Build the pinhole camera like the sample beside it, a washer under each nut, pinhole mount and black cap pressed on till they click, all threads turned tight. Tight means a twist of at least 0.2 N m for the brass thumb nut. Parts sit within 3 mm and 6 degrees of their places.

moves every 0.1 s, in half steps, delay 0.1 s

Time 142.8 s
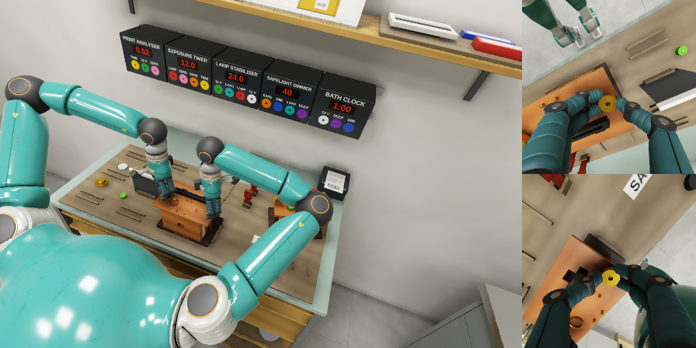C543 R484667384501600500527500404015t500484645i512514646m488517646e551623354 L444667397500600500443500582016t500517644i512484645m488484646e371595402

R500500500500602500500e501482492 L502500499500606500500
R500500500500602500500 L502500499500606500500e501518512
R500500500501602502500 L502498499500606500500
R500500500501602502500 L502500499500606500500
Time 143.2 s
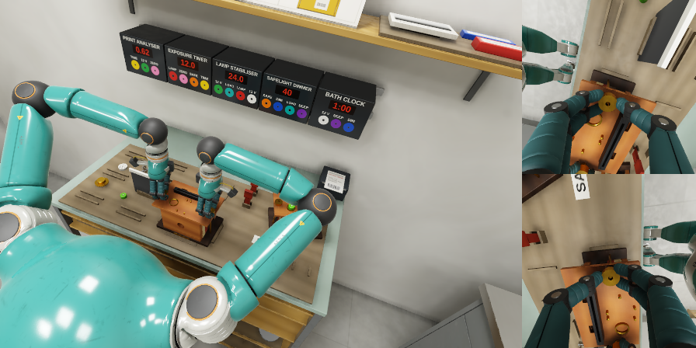C543 R484667383501600500454501411015t500484645i512515646m488517646e552618352 L444667397501600500517500599016t500517644i512484645m488484646e371600405

R500500500500602500500e500480490 L502500499500606500500
R500500500500604500500 L502498499500606500500e502516509
R500500500501604502500 L500498497500606500500
R500500500501602502500 L499500498502606499500
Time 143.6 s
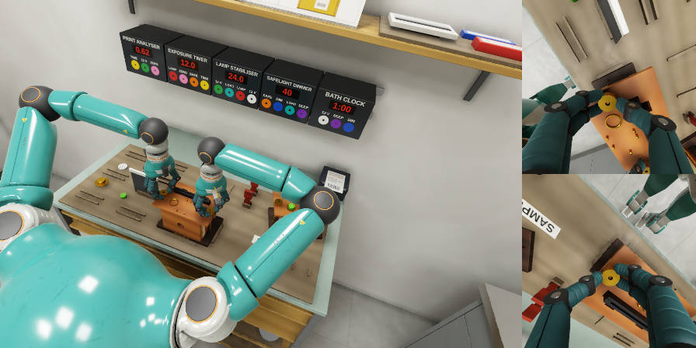C543 R484667383500600500405500467015t500484645i512515646m488516646e552614350 L445667397501600500582500558015t500517644i512484646m488484646e371605408

R498500501500602500500e496478491 L500500500500606500500e500518510
R498500501500602500500 L499500498500606500500
R498500501500602500500 L499500498500606500500
R498500501500602500500e496478491 L500500500500606500500e502518509
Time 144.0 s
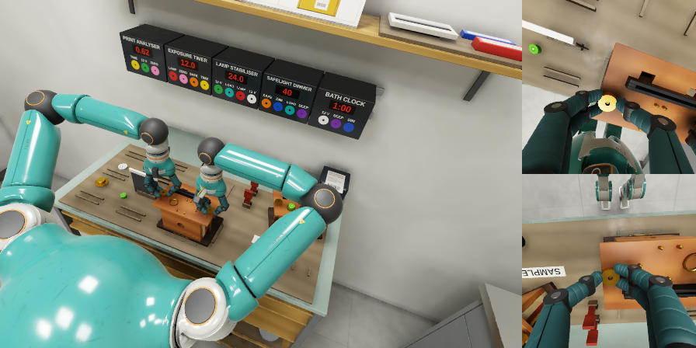C543 R484667383500600501409499541015t500484645i512514646m488516646e551610348 L445667397500600500599500484015t500517644i512484646m488484646e371609410

R498500501500602500500 L500500500500604500500
R500500500500602500500m500493497 L499498498500606500500
R498500501500602500500e494478489 L500500500500606500500i500508497e503520510
R498500501500602500500 L500500500500606500500
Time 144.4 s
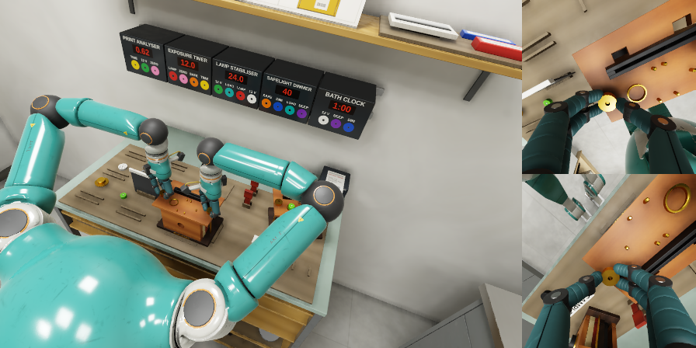C543 R484667383500600501462499592015t500483645i512514646m488516646e550606347 L444667397500600500559500419015t500517644i512484646m488484646e372613412

R498500501502604499500 L500498500502606499500
R500500500500604500500 L500500500500606500500e500518507
R500500500501602502500 L500500500500606500500
R500500500501602502500e490478490 L500498500500606500500m500509497
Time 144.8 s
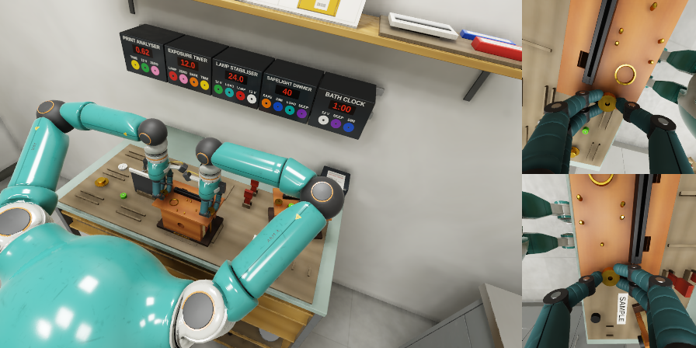C543 R484667383501600501536499593015t500484645i512514646m488517646e548602345 L444667397500600500484500401015t500517644i512484646m488484646e372618414

R500500500500602500500 L500498500500606500500
R500500500500602500500e487476492 L501498502500606500500e502516503
R500500500500602500500 L501500502500606500500
R500500500500602500500 L500500500500606500500
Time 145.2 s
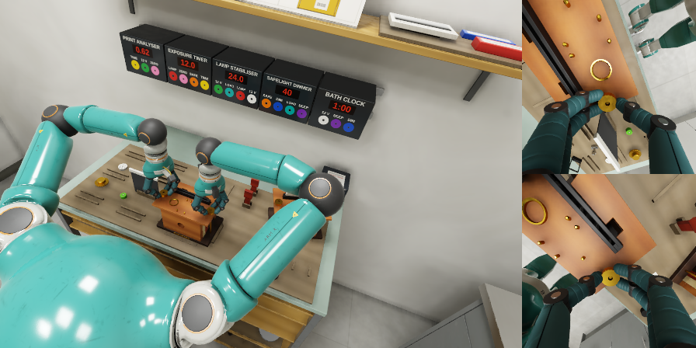C543 R483667383501600501590499544015t500484645i512514646m488517646e546597343 L444667397500600500419500441015t500517645i512484646m488484646e373622415

R500500500500596500500e486476491 L500498500500598500500
R499500498500560500500 L502498499500562500500
R499500498500522500500 L502500499500524500500
hold
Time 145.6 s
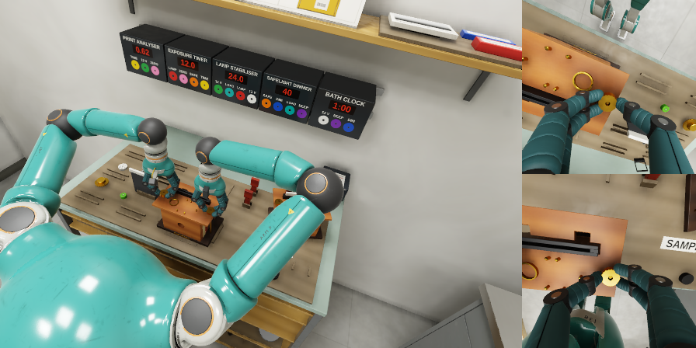C543 R484667384501600501598499482015t500484645i512515646m488517646e544593342 L444667397500600500400500502015t500517645i512484645m488485646e374626416

hold
Rt500508497i500493498m500494498 Lt500492497i500506498m500506497
Rt500503499i500498499m500498499 Lt500497499i500502499m500502499
Rt500499500i500501500m500501500 Lt500501500i500499500m500499500
Rt500498500i500502500m500502500 Lt500502500i500498500m500498500
Rt500497500i500503500m500503500 Lt500503500i500496500m500497500
Rt500496500i500503500m500503500 Lm500497500
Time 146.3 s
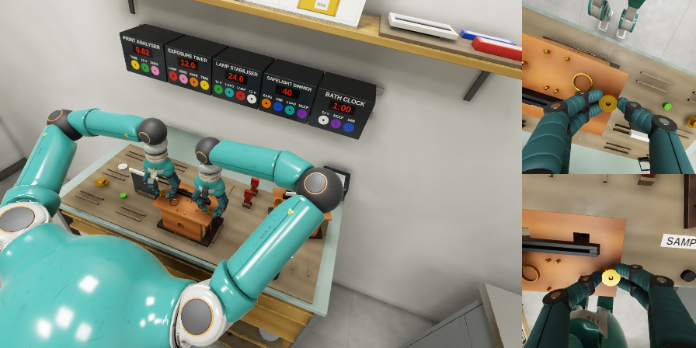C543 R484667384501600501598499481018t500482645i512516646m488519646e544593342 L444667397500600500400500504019t500519645i512483646m488483646e374626417

Rt500497500i500503500m500503500 Li500498500
Rm500501500 Lt500501500i500499500m500497500
R500500500500494500500t500499500 L500500500500492500500t500501500i500498500
R500498500500458500500t500498500i500501500 L500500500500456500500t500501500i500498501e496486495
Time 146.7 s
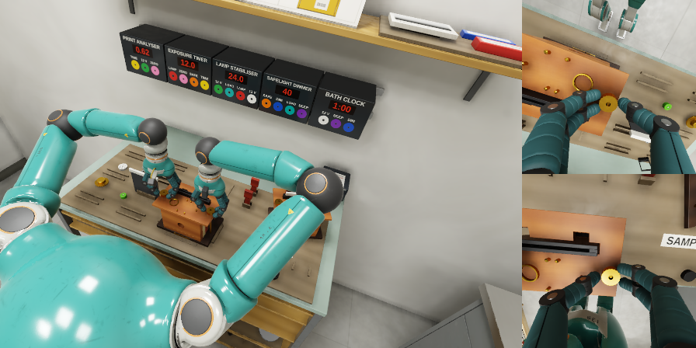C543 R483667383501600501598499481025t500479645i512520646m488522646e544593342 L444667397500600500400500504024t500521645i512481646m488480646e374626416

R500498500500420500500i500501500 L499500498500418500500t500501500i500498501
R502500499500402500500i500502500e512520509 L499498498500400500500
R502500499500398500500 L500498500500394500500
R500500500500396500500 L500500500500394500500
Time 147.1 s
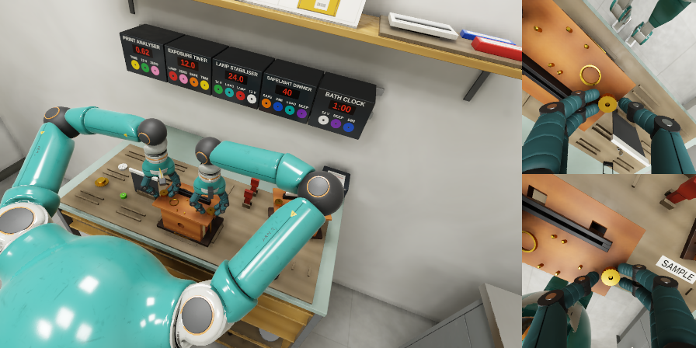C543 R484667383501600501596499529027t500477645i512521646m488522646e546596343 L444667397500600500411501455026t500522645i512478646m488479646e373623416

R502502499499398498500e509520508 L500502500500394500500t500501500e497480492
R502500499499398498500 L502500499500394500500
R502498499499398498500 L502500499500394500500
R503500500498398501500e509520508 L503500500500394500500e496478491
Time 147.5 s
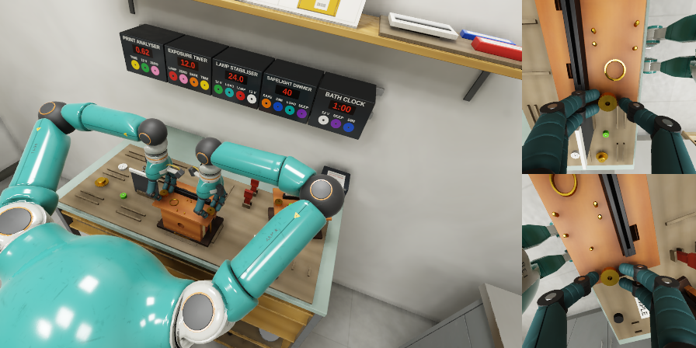C543 R484667383501600501550498587028t500477645i512522646m488522646e548601345 L444667397500600501468501405027t500523645i512479646m488479646e373618414

R503500500498396501500 L501500502500394500500
R500500500500396500500 L501498502499394498500
R500502500499398498500e504518509 L500500500499394498500e496478491
R501500502499398498500 L500500500500394500500
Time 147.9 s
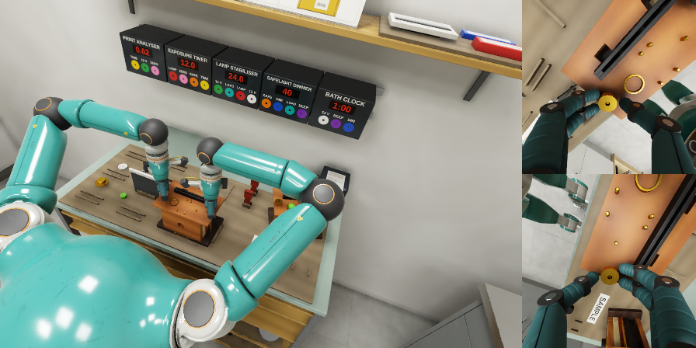C543 R484666383501600501476499597028t500477645i512522646m488522646e550606347 L444667397500600500544500410027t500523645i512479646m488479646e372614413

R503500500500398500500 L500498500500394500500
R501500502500398500500e505518506 L501500502500394500500
R501500502500396500500m500501500 L501500502500394500500e499476488
R500500500499396498500 L501500502500394500500
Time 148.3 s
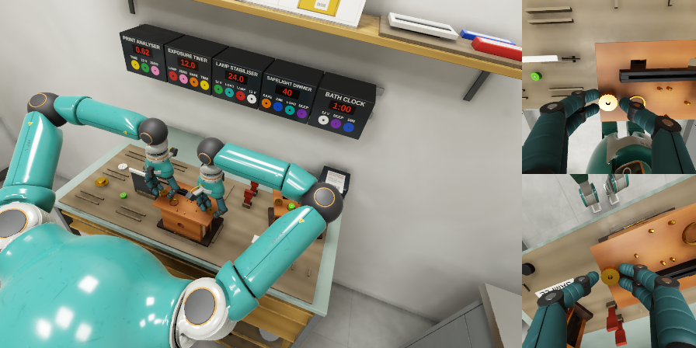C543 R484667383501600501416500554028t500477645i512522646m488521646e551609348 L445667397500600500595500468027t500523645i512479646m488479646e371610411

R500500500499398498500 L500498503500394500500
R500500503500398500500e502518509 L498500501500394500500
R500500503500398500500 L498500501500394500500
R500500500499398498500 L500500500500396500500e500476487
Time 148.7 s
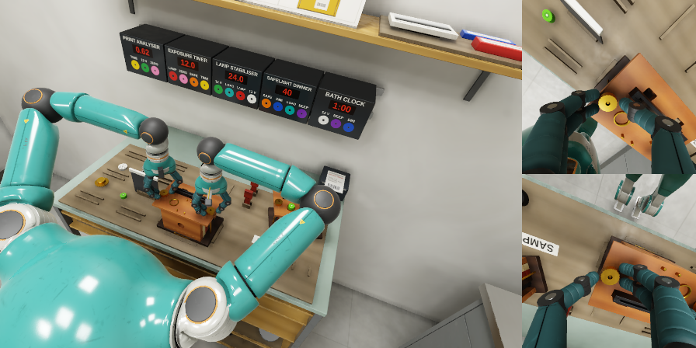C543 R484667383501600501402501481028t500477645i512522646m488522646e551614350 L445667397500600500590500544027t500523645i512479646m488479646e371606408

R500500500499396498500 L498500501500394500500
R500500503500396500500e500516507 L498500501500394500500
R500500503500398500500 L497500500500394500500
R500500500499398498500 L500500500500394500500e501476484
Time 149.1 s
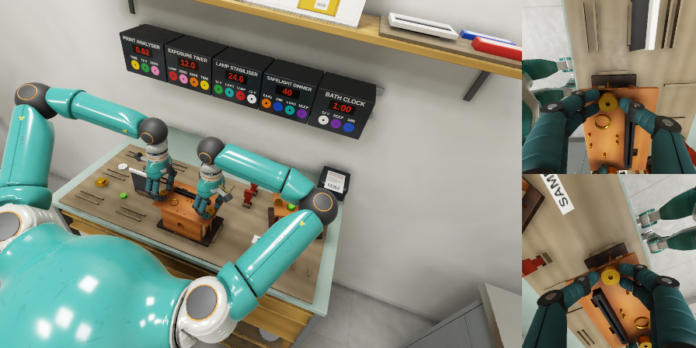C543 R484667384501600501442501418028t500477645i512522646m488522646e552618352 L444667398500600500532500595027t500523645i512479646m488479646e371601406

R499500498499398498500 L500500500500394500500
R499500498500398500500e500518507 L500500500500396500500
R500500500500398500500 L499500498500396500500
R498500501499396498500 L499500498500394500500
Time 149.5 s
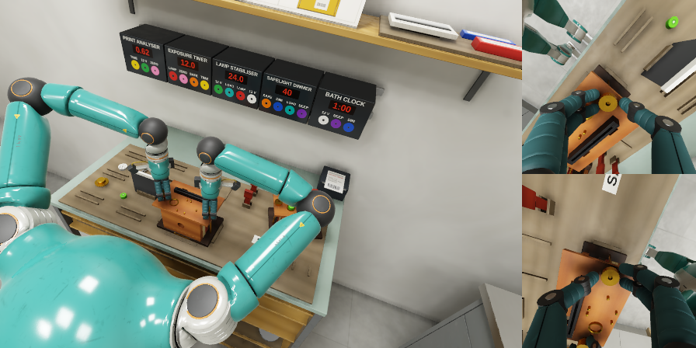C543 R484666384501600501514501401028t500477645i512522646m488522646e552622354 L444667397500600500457500590027t500523645i512479646m488479646e371596403

R498500501499404498500e497518510 L497500500500400500500
R500500500500440500500 L498498501500438500500
R502500499500478500500 L500500500500478500500
hold
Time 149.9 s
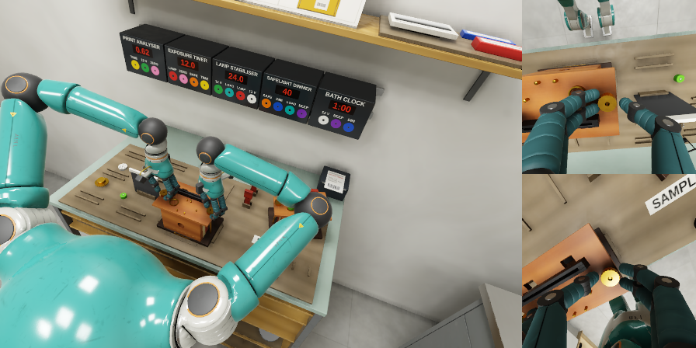C543 R484667384501600501570500428028t500477645i512522646m488522646e551626356 L444667397500600500411500545027t500523645i512479646m488479646e371593400

R500500500 L500500500500500500500
Rt500504500i500497500m500497500 L500500500t500497500i500504500m500503500
Rm500496500 Lt500496500i500505500m500504500
R497500500t500504500i500496500
Rt500504500i500496500m500496500 Lt500496500i500503500m500504500
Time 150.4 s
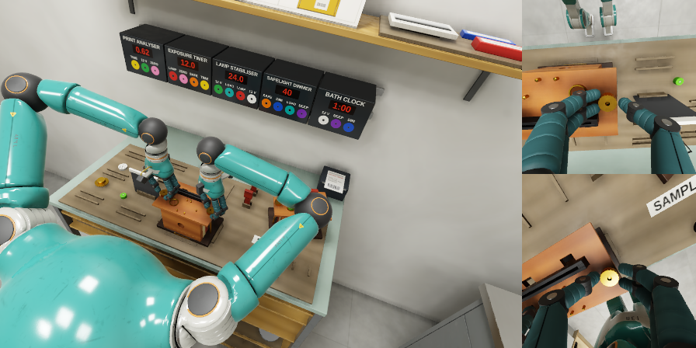C543 R484666384501600501571500429024t500480645i512520646m488520646e551626356 L444667397500600500410500544023t500521645i512481647m488481646e371593400

Rt500499500m500496500 Lt500499500i500501500m500499500
Rt500502499i500499500m500499500 Lt500497499i500504499m500502500
Rt500507497i500497499m500496498 Lt500494498i500506498m500504499
Rt500511496i500495498m500494498 Lt500496498i500504498m500503499
R500500500500506500500 L500500500500506500500t500495498i500505498m500504499
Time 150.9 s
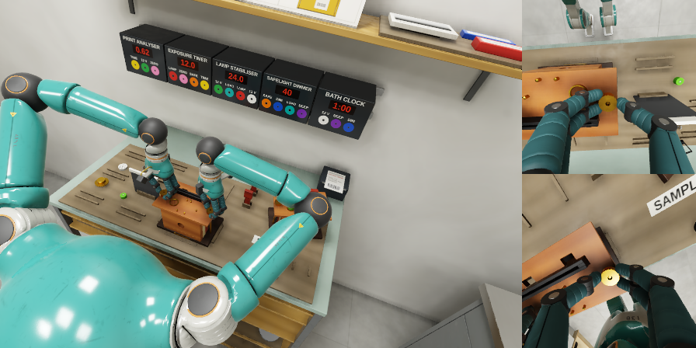C543 R484667384501600501571500429018t500482645i512516646m488518646e551626356 L444667397500600500410500544017t500518645i512483646m488483646e371593400

R500498500500542500500t500510497i500495498m500492498 L502500499500544500500t500494498i500506498m500504499e500504503
R503498500500580500500 L503500500500582500500t500493498i500507498m500505498
R503500500500598500500e503474488 L501498502500602500500
R502500499501602502500i500494498m500491497 L501498502500606500500t500492498m500504499
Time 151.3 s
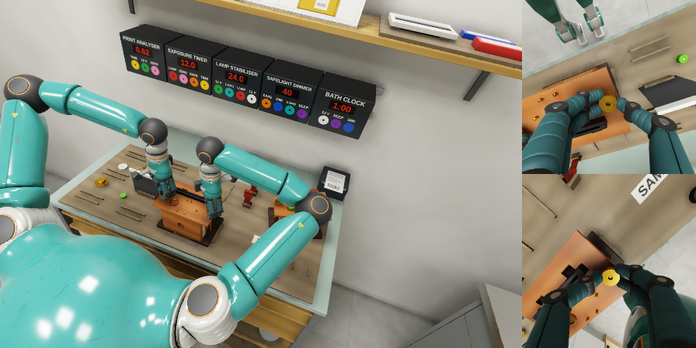C543 R484667384501600501539500408016t500483645i512516645m488518646e551624355 L444667397500600500434500576016t500518645i512485646m488485646e371594401

R502500499501604502500 L503500500500606500500
R502500499500604500500 L503500500500606500500e500520513
R500498500500602500500t500510496 L502500499500606500500t500492497i500507498m500505498
R500498500500602500500e500478490 L502500499500606500500t500491497i500508498m500507498
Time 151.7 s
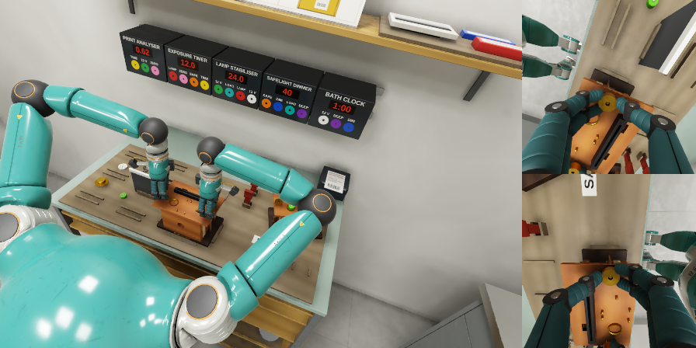C543 R484667384501600501464501407016t500483645i512515645m488517646e552620353 L444667398500600500507500600016t500517645i512484646m488484646e371599405

R500500500501602502500t500511496m500490497 L502500499500606500500t500492497i500507498m500505498
R500500500501604502500i500493498 L503500498500606500500t500491497m500506498e501518512
R500500500501604502500t500511496 L503500498500606500500t500492497m500505498
R499500498500602500500 L500500497500606500500t500491497m500506498
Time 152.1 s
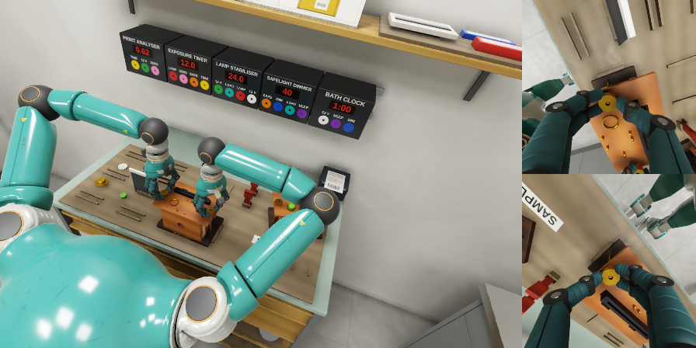C543 R484667383500600501410501457015t500484645i512516645m488517646e552616351 L445667397500600500575500566015t500517645i512485646m488485646e371604407

R499500498500602500500e497478490 L500500497500606500500t500490496i500509497m500507498e500520510
R500498500501604502500 L500500497500606500500t500489496
R500498500501604502500 L500500497500606500500
R498500501500602500500e496480491 L500500497500606500500m500508497e503516510
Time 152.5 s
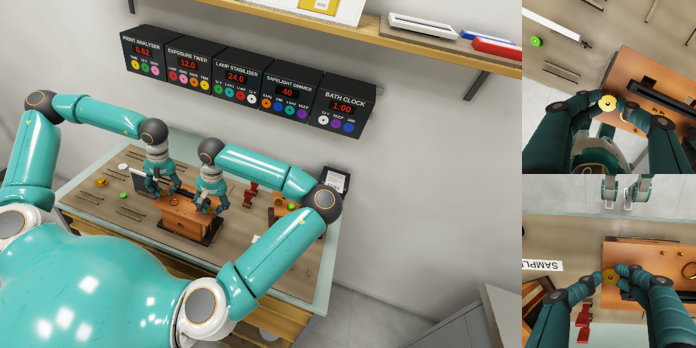C543 R484667383500600501405500531015t500484645i512515646m488516646e551611349 L445667397500600500600500494015t500517645i512485646m488485646e371608410

R498500501500602500500 L499500498500606500500
R498500501501602502500 L499500498500606500500t500492496i500508497m500507497
R498500501501604502500e496480491 L499500498500606500500t500494497i500506498m500505498e500518507
R498500501500604500500 L499500498500606500500t500493497
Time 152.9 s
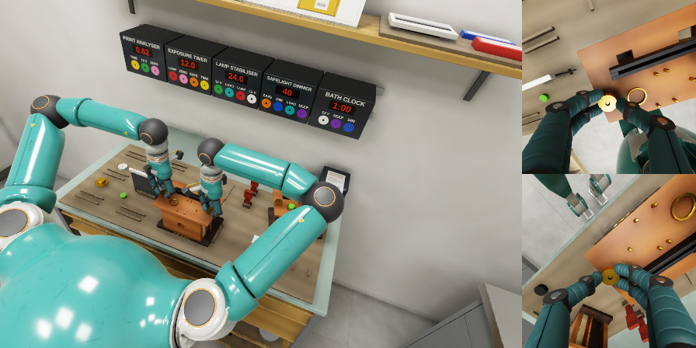C543 R484667383500600501452499588015t500483645i512515645m488516646e551608347 L445667397500600500567500425015t500517645i512485646m488485646e372613412

R498500501500602500500 L499500498500606500500
R498500501500602500500e493478490 L499500498500608500500e503520508
R498500501500602500500 L500500500500606500500
R498500501500604500500 L498500501500606500500
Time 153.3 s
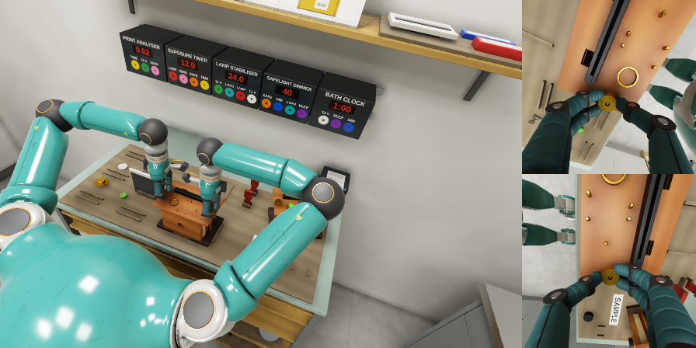C543 R484667383501600501526499597015t500483645i512515645m488516646e549603345 L444667397501600500494500400015t500517645i512484646m488484646e372617413

R498500501501604502500e490476490 L498500501500606500500t500493498e505518506
R498500501500602500500 L500500500500606500500
R498500501500602500500 L500500500500606500500
R498500501500602500500 L501500502500606500500t500492497e505520506
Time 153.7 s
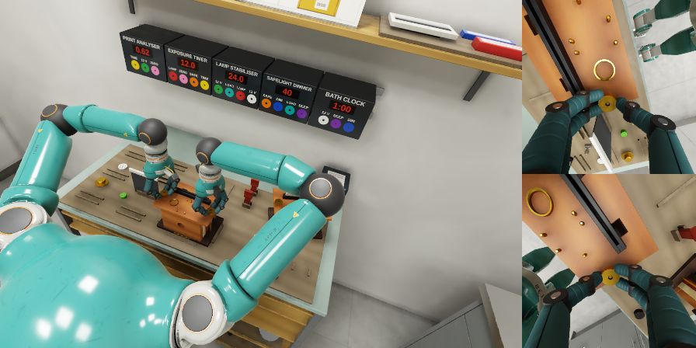C543 R484667383501600501585499553015t500484645i512515646m488516646e547598344 L444667397500600500426500433015t500517645i512485646m488484646e373621415

R500500500500602500500e487476490 L501500502500606500500t500491497i500507498m500507498
R500500500500596500500 L500500500500600500500t500489496i500508498
R500500500500562500500 L500500500500562500500t500489495i500508497m500508497
L500500500500524500500t500488495i500509497
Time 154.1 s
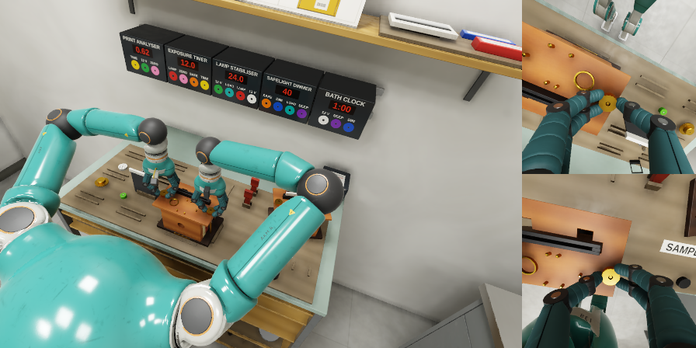C543 R484667383501600501599499485015t500484645i512515646m488516646e545594342 L444667397500600500400500500015t500517645i512485646m488485646e374626416

Lt500492497i500506498m500506498
hold
Rt500508497i500495498m500493497 Lt500494498i500505499m500504499
Rt500503499i500498499m500498499 Lt500498499i500502499m500501499
Rt500499500i500501500m500501500 Lt500501500i500499500m500499500
Rt500498500i500502500m500502500 Lt500502500i500498500m500498500
Rt500497500i500503500m500503500 Lt500503500i500497500m500497500
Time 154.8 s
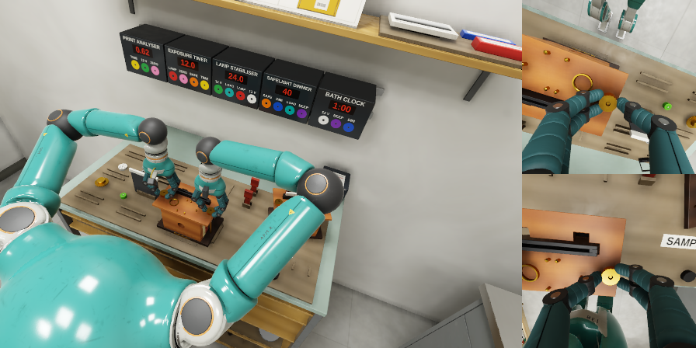C543 R484667383501600501598499481018t500482645i512516646m488518646e544594342 L444667397500600500400500504018t500519645i512484647m488484646e374626416

Rt500497500i500503500m500503500 Lt500503500i500496500m500496500
Rt500497500i500503500m500503500
Li500496500
R500500500500494500500t500498500 L500500500500492500500t500501500m500498500
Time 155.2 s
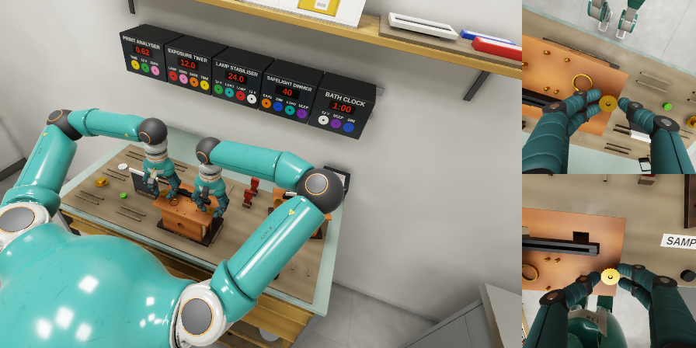C543 R484667383501600501598499481024t500479645i512520646m488521646e544594342 L444667397500600500400500504024t500522645i512480647m488480646e374626416

R500500500500458500500i500501500 L500500500500456500500
R500500500500420500500i500501501e508514507 L500500500500418500500t500501500e496480495
R502500499500400500500t500499500 L502500499501398502500
R502500499500396500500 L502498499501394502500m500499501
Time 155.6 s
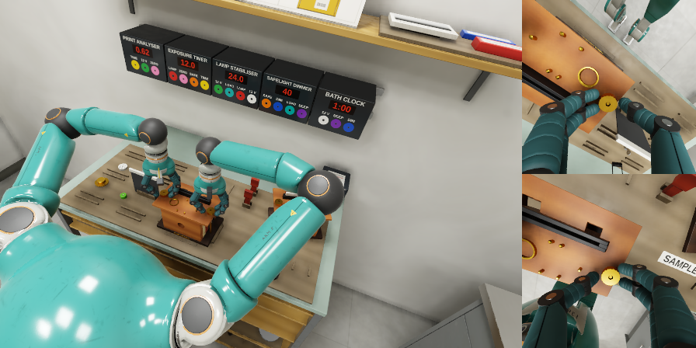C543 R484667383501600501598499520027t500478645i512521646m488522646e545595342 L444667397500600500407500464027t500522645i512478647m488479646e374624416

R502500499500396500500e509522508 L502500499500394500500e494478492
R502500499499398498500 L500500500500394500500
R502500499499398498500 L500500500500394500500
R500500500500396500500e509518508 L501500502500394500500e494478492
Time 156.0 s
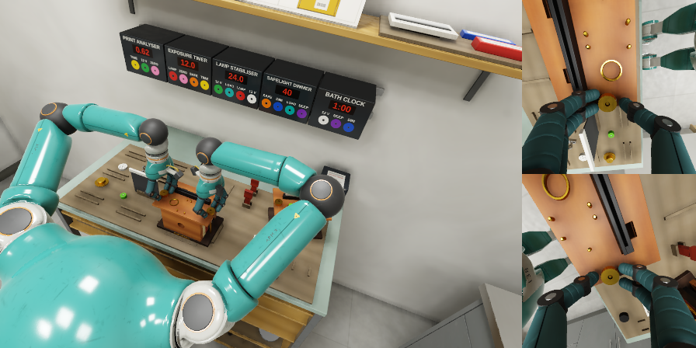C543 R484667383501600501557499582028t500477645i512522647m488522646e548600344 L444667397500600500459500409027t500523645i512479646m488478647e373620415

R501500502500396500500 L501500502500394500500
R503500500500396500500 L500498500502394499500
R503500500499396498500e506520508 L502500499500394500500
R502500499499396498500 L500500500500394500500e497476490
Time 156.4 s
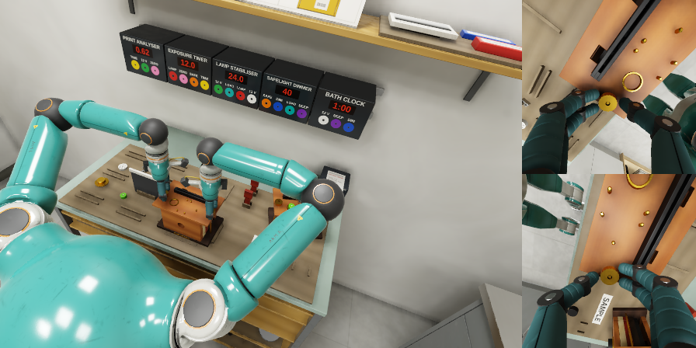C543 R484667383501600501483499599028t500477645i512521647m488522646e550605346 L444667397500600500535500406027t500523645i512478647m488478647e372615413

R500500500499396498500 L501500502500394500500
R501500502498398501500 L501500502500394500500
R501500502498398501500e505518506 L501500502500394500500
R501500502500396500500 L500500500500394500500e497478490
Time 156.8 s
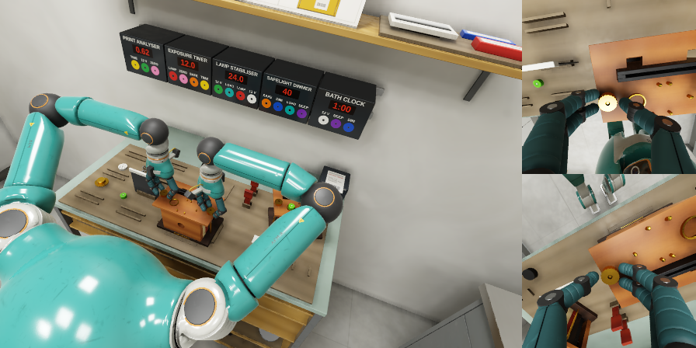C543 R484667383500600501420500560028t500477645i512521647m488522646e551609348 L445667397500600500591500459027t500523645i512478647m488478647e372611411

R500500500499396498500 L500500500500394500500
R500500500499396498500 L498500501500394500500
R500500503500396500500e502518509 L500500503500394500500e498476487
R500500503500396500500 L498498501500394500500
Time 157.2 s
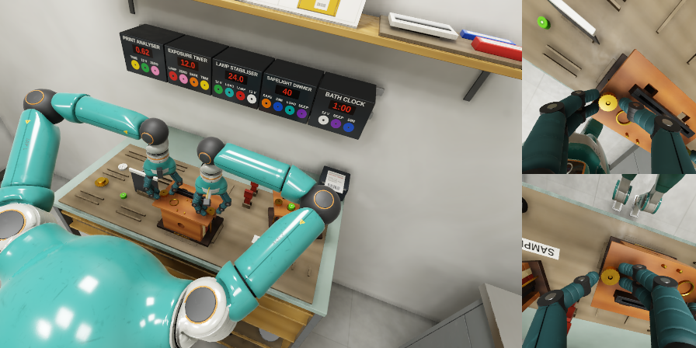C543 R484666383501600501401501487028t500477645i512521647m488522646e551613350 L445667397500600500594500535027t500523645i512478647m488478647e371607409

R500500500500396500500 L500498500500394500500
R500500500499398498500e502518509 L498500501500394500500
R501500502499398498500 L500500500500394500500
R500500503500396500500 L498500501500394500500e499476486
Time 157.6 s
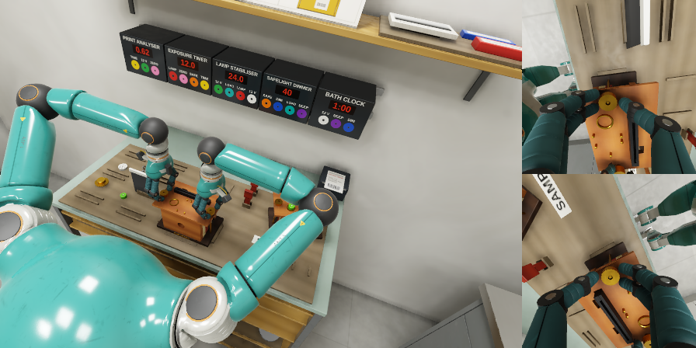C543 R484666383501600501437501422028t500477645i512521647m488522646e552617352 L444667398500600500541500591027t500523645i512478647m488478647e371602407

R498500501500396500500 L500502500500396500500
R500500500499396498500e497516510 L500500500500396500500
R500500500499396498500 L499500498500394500500
R499500498500398500500 L497500500500394500500
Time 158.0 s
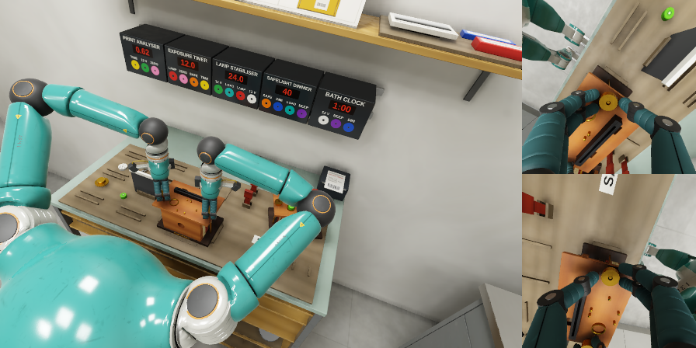C543 R484666384501600501509501400028t500477645i512521647m488522646e552622354 L444667397500600500466500594027t500523645i512478647m488478647e371598404

R499500498500398500500e499516508 L497500500500394500500e504474482
R500500500499404498500 L500498500500400500500
R500500500500438500500 L500498500500438500500
R500502500500476500500 L500500500500478500500
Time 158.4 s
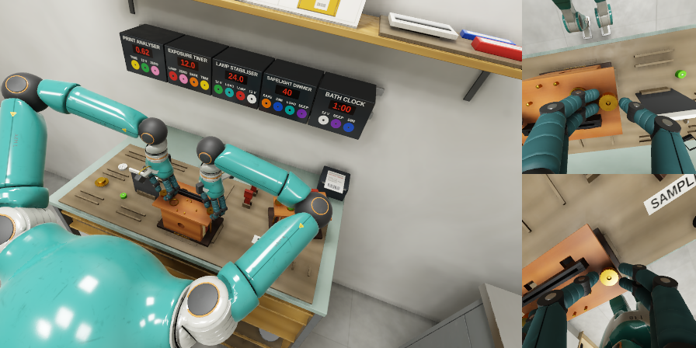C543 R484666383501600501571500430028t500477645i512521647m488522646e551625355 L444667397500600500412500547027t500523645i512478647m488478647e371593400

L500500500500496500500
hold
Rt500504500i500495500m500496500 Lt500497500i500504500m500505500
R498500501t500505500m500495500 Lt500496500i500505500
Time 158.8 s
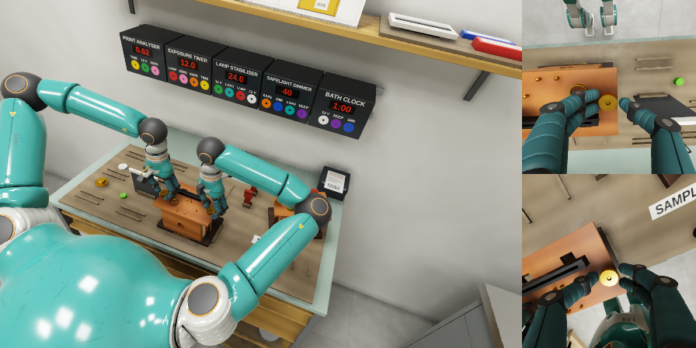C543 R484667384501600501575500433028t500477645i512521647m488522646e551626356 L444667397500600500410500543027t500523645i512478647m488478647e371592400

Ri500495500 Lt500496500m500506500
Rt500501500i500499500m500500499 Lt500496500i500504500
R499498498t500504498i500497498m500498499 Lt500497499i500502499m500503499
Rt500509496i500494497m500494497 Lt500493497i500506498m500507497
R500500500t500510496i500493497m500493498 Lt500488495i500509497m500510496
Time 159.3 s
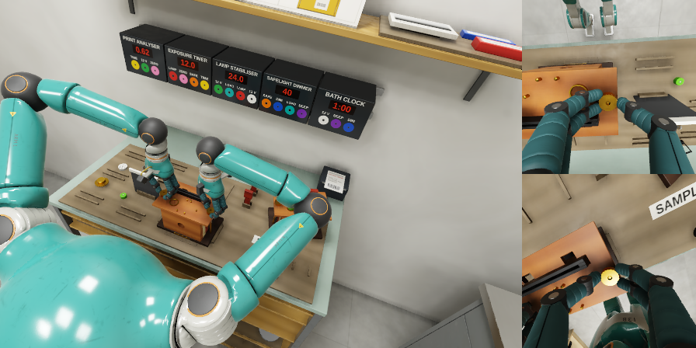C543 R484666384501600501574500433018t500481645i512516646m488517646e551626356 L444667397500600500410500543018t500519645i512483646m488483647e371592400

hold
R500500500500506500500t500510497i500493498m500493498 L500500500500508500500i500509497m500510497
R500500500500534500500 L500498500500544500500t500489496
R500498500500566500500e500480493 L500498500500582500500i500508497
R500498500501580502500t500510496i500493498m500492498 L501500502500600500500e498520514
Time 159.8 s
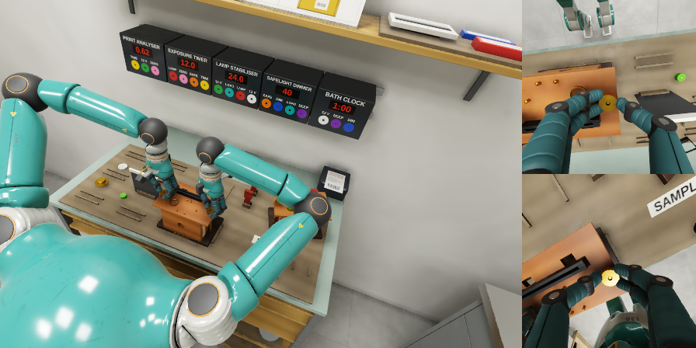C543 R484667384501600501567500426016t500483645i512515645m488517646e551626356 L444667397500600500416500555016t500518645i512485646m488484646e371593401

R500500500501584502500 L502500499500604500500
R500500500501584502500t500511496m500490497 L502500499500606500500
R498500501500584500500i500492497 L503500500500606500500e500520513
R500500500500584500500 L503498500500606500500
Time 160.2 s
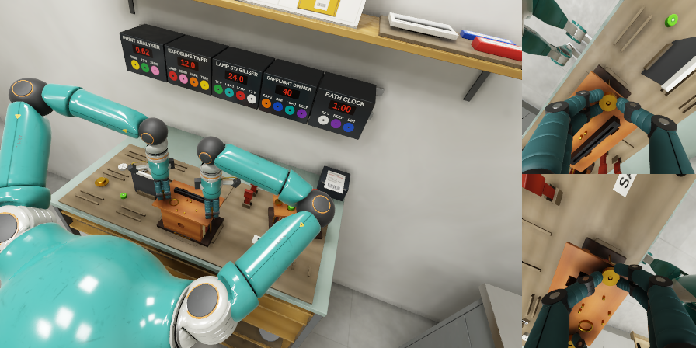C543 R484667384501600501513501401016t500483645i512515646m488517646e552622354 L444667397500600500477500597016t500518645i512485646m488485646e371598404

R500498500501584502500 L502498499500606500500
R498500501501584502500e501484492 L502500499500606500500
R498500501501584502500 L502500499500606500500e500516510
R498500501501582502500 L502498499500606500500
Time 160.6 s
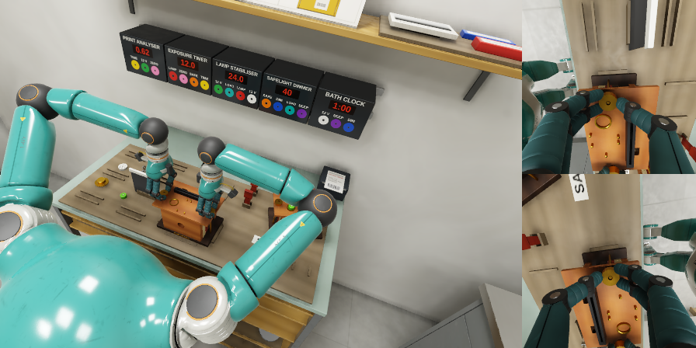C543 R484667383501600501453501412016t500483645i512515646m488517646e552619352 L445667397500600500552500585016t500518645i512485646m488485647e371603407

R498500501500582500500 L502498499500606500500
R498500501500584500500e497480492 L502500499500606500500e498520511
R498500501500584500500 L502500499499606498500
R498500501503584500500 L502498499500606500500
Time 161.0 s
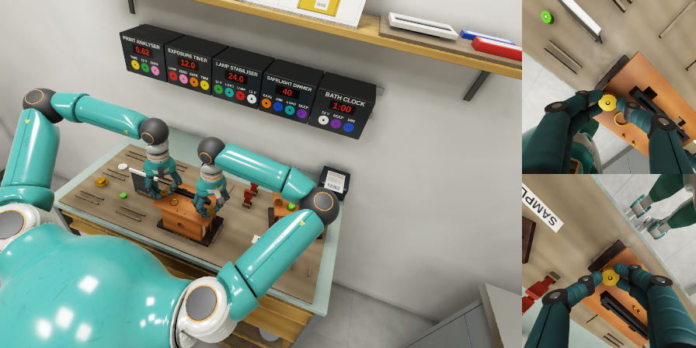C543 R484667383501600500411501455016t500483645i512515646m488517646e552615351 L445667397500600500597500524016t500518645i512484646m488484647e371607409

R500500503503584500500 L500500500500606500500e502518509
R500500503501584502500 L499500498500606500500
R498500501500584500500e495480494 L499500498500606500500
R498500501500584500500 L500500500500606500500
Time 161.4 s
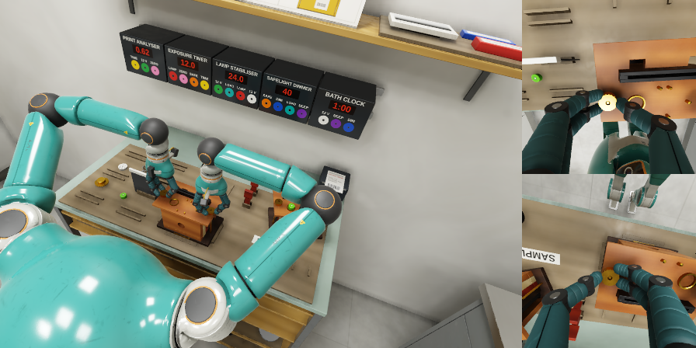C543 R484667383500600501401500516016t500483645i512514646m488517646e552612349 L445667397500600500586500448016t500518645i512484646m488484647e372611411

R498500501500584500500 L500500500500606500500e500516507
R501500502500584500500 L500500500500604500500
R501500502500578500500 L500498500500598500500
R501500502500550500500i500493499 L500498500500562500500
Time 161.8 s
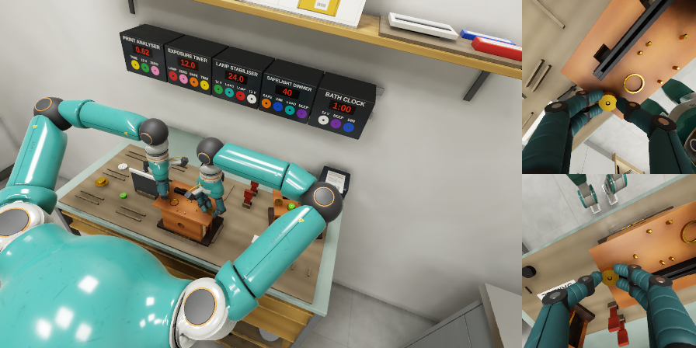C543 R484667383501600501429500570016t500483645i512514646m488517646e551609348 L444667397500600500525500403016t500518645i512484646m488484647e373616413

L500500500499524498500
hold
L500498500500500500500
Rt500515493i500491496m500487495 Lt500485494i500512496m500512495
